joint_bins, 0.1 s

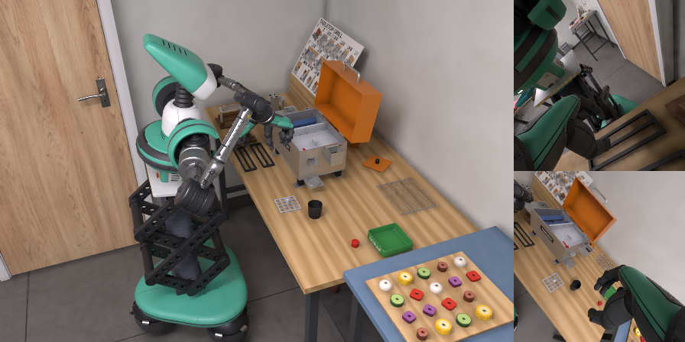R joints 99 106 -38 122 118 -95 7, 309 -366 399, 0 0 -100, 94 33 0, 34, tips 15 22 125, 24 71 125, 7 71 125, -10 40 66, -21 39 59. L joints 91 52 -92 118 116 -98 -109, 308 153 79, -1 0 -100, 100 4 -1, 35, tips 15 -22 124, 24 -72 126, 6 -72 125, -10 -40 66, -22 -39 60. Torso joints 205. Base. Camera -131 -1656 1265, 22 78 -58, 95 -30 -4

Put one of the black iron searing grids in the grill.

128 128 128 128 128 128 128 90 128 128 128 128 128 128 128 128 128 128 128 128 128 128 128 127 128 128 128 127 128 128 93 128 128 128 128 128 128 128 128 128 128 128 128 128 128 128 128 128 128 128
